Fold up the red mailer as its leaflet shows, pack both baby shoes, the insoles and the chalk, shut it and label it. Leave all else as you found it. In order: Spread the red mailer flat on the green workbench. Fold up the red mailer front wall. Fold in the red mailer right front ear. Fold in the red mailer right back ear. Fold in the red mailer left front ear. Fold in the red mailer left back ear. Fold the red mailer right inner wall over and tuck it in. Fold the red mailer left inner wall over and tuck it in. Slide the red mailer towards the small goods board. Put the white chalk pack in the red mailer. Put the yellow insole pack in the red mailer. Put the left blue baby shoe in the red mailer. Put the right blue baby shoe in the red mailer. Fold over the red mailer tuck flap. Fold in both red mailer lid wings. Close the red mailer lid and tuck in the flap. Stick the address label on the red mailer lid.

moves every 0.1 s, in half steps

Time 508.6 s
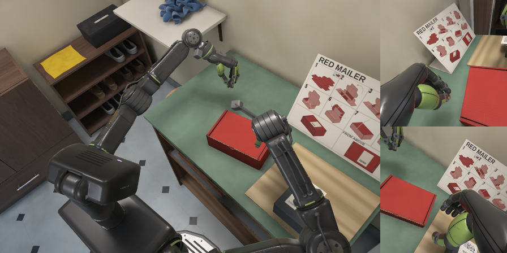C553 R525696379477597504565512575048t515516624i521579625m504579625r487579622l472581609e544681293 L505701447507594466400507497000t515457624i522448626m504450625r487449621l472447609e421683423

hold
hold
L497496497
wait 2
B500499501
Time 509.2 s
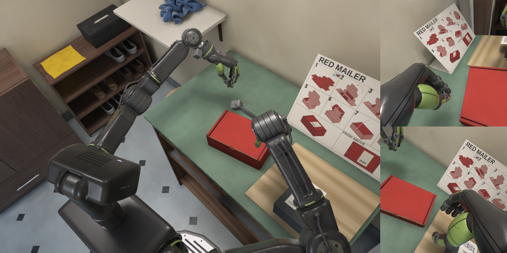C553 R525696379477597504565512575048t515516624i521579625m504579625r487579622l472581609e544681293 L505701447507594466400507497000t515457624i522448626m504450625r487449621l472447609e420683423

B498490507
B496475516
B494462525
B492455529
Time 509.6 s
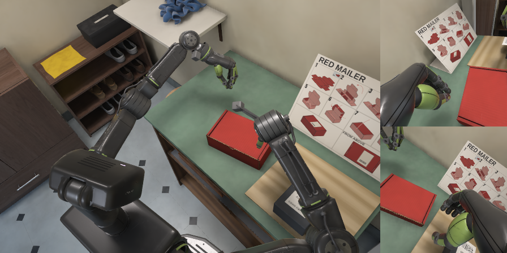C553 R527695377477597503561512578048t515516624i521579625m504579625r487579622l472581609e551681291 L504701444509594466401507492000t515457624i522448626m504450625r487449621l472447609e421683416

B492456528
B494465522
L489502509500500500500 B497479514
hold
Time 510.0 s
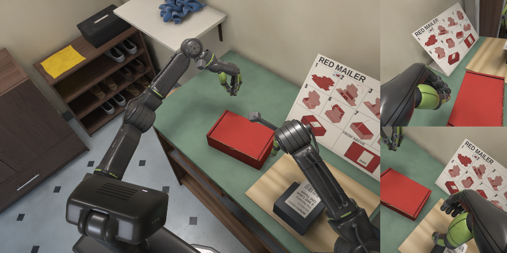C553 R534696370476597502556512582048t515515624i521579625m504579625r487579622l472581609e562681289 L506700436511594468401506486000t515457624i522448626m504450625r487449621l472447609e424683404

hold
hold
hold
hold
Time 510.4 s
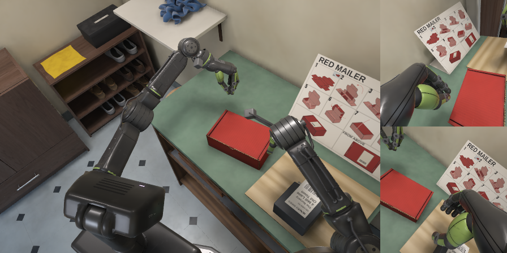C553 R533695372477597501556512582048t515515624i521579625m504579625r487579622l472581609e562681289 L504701438511594467401507486000t515457624i522448626m504450625r487449621l472447609e424683404

hold
hold
hold
hold
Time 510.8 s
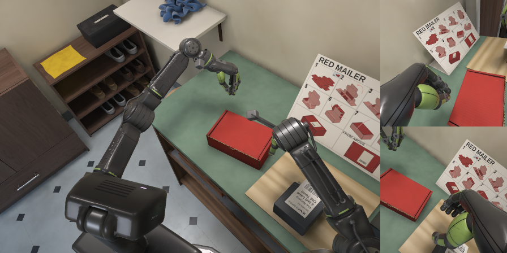C553 R533696371477597502556512582048t515515624i521579625m504579625r487579622l472581609e562681289 L505701437511594468401506486000t515457624i522448626m504450625r487449621l472447609e424683404

hold
hold
hold
hold
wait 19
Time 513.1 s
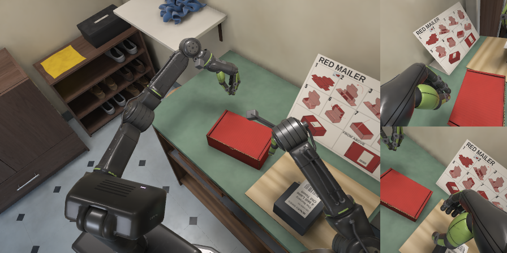C553 R533696371477597502556512582048t515515624i521579625m504579625r487579622l472581609e562681289 L505701437511594468401507486000t515457624i522448626m504450625r487449621l472447609e424683404

R526512489486502506500t500502500i500499500m500499500r500499500l500498500 L487514499508512500500
R553526481475506512500t500508499i500496499m500498499r500497500l500497500 L476530500516524501500
R563532479471508514500t500505500i500497500l500497500 L472538501517528499500
R564532477468506514500t501514498i500492499m500496499r500496500l500497500 L472538501517528499500
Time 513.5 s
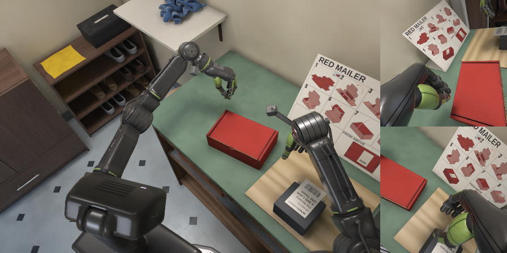C553 R544701367468594485557532576040t515521624i521575625m504577625r487576622l473578609e562682288 L500708438506597477400507504000t515457624i522448626m504450625r487449621l472447609e422686405

R561532477468506514500t500502500i500499500m500499500 L470536500518528501500
R561532477469506513500t501510498i500494499m500496500r500497500l500497500 L470536500518528501500
R561532477469506513500t499497501i500501501m500501501e495486512 L470536500517528499500
R561534477471506514500t500506499i500496500m500499500r500497500l500497500e494478513 L470538500517528499500
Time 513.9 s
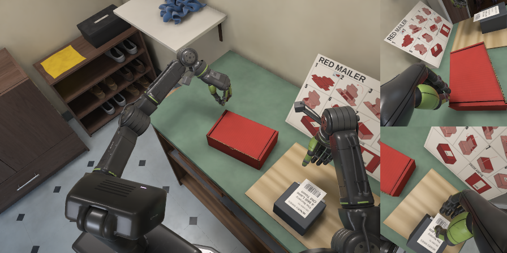C553 R558709361456583465555555562031t516527623i521572625m504575625r487573622l473575609e562682290 L494716439503599490403505526000t515457624i522448626m504450625r487449621l472447609e418692406

R563534479471508514500t499495502i500499501m500496501e490482523 L472536501518528501500
R559542480471506511500t500502500i500498500m500498500r500497500l500497500e488488537 L473534500517526499500
R542562484479504508500t501509498i500494499m500496499e493508523 L482520499511516499500
R521584489489502503500t500501500i500499500m500499500
